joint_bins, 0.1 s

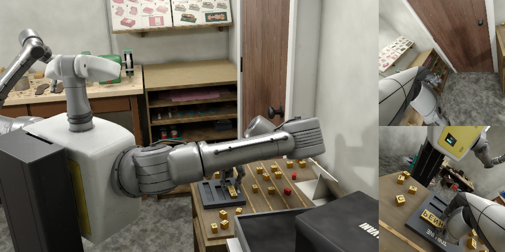R joints 83 59 -98 92 -44 70 73, 510 -163 49, 0 1 -100, -74 67 0, 7, tips 16 35 134, 17 67 135, 7 49 67, -11 47 61. L joints -16 82 64 124 95 -100 25, 381 558 338, 0 0 -100, -100 0 0, 104, tips 9 10 133, 25 -112 135, 6 -113 135, -11 -113 131. Torso joints 685. Camera -527 -881 823, 70 60 -39, 64 -77 -5

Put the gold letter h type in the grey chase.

128 128 128 128 128 128 128 0 128 114 133 126 142 133 128 128 128 128 128 128 128 128 128 128 128 128 128 255 128 128 128 128 128 128 128 128 128 128 128 128 128
